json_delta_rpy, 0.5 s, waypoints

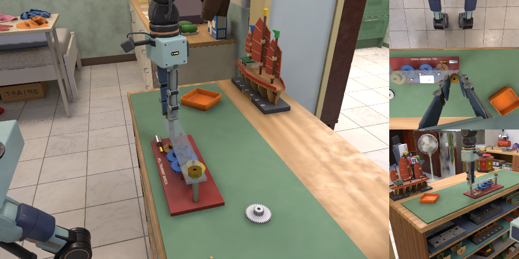R 490 5 113, -1 0 -100, -25 97 0, 24. Base. Camera 378 -682 465, 21 83 -51, 97 -26 -2

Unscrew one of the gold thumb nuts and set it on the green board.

{"arm": {"position": {"x": 2.5, "y": 0.2, "z": 1.1}, "rotation": {"roll": 0.4, "pitch": -0.4, "yaw": 60.8}, "grip": 0.11}, "base": {"forward": -0.2, "left": 0.1, "turn_left": 0.0}}
